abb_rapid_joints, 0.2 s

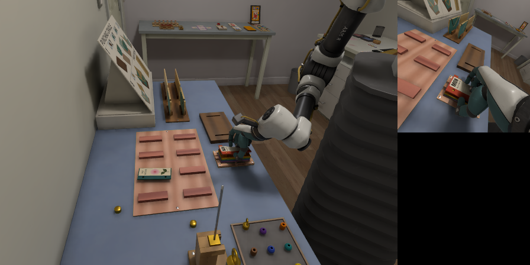R joints -30 12 109 -23 -101 148, 139 -407 792, 18 -21 -96, -75 -66 0, 23, tips 17 21 107, 17 74 108, 6 43 72, -10 41 64, -21 39 58. Torso joints 435. Base. Camera 764 -205 1310, -73 -39 -57, -50 86 5
MoveAbsJ [-30.0,11.5,108.9,-23.3,-101.0,148.2], vmax, fine, tool0;
g_MoveTo 22.9;
Set_thumb [16.7,20.6,106.5];
Set_index [16.5,73.6,107.6];
Set_middle [6.2,43.5,72.3];
Set_ring [-9.9,40.6,64.2];
Set_little [-21.0,39.0,58.4];
Set_torso [434.5];
Set_base [0.0,0.0,0.0];

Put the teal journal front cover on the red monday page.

g_MoveTo 27.6;
Set_thumb [15.7,16.6,109.5];
Set_index [15.5,77.6,110.6];
Set_middle [6.2,43.5,73.3];
Set_ring [-9.9,40.6,65.2];
Set_little [-20.7,39.0,58.6];
Set_base [-0.2,-0.1,0.0];
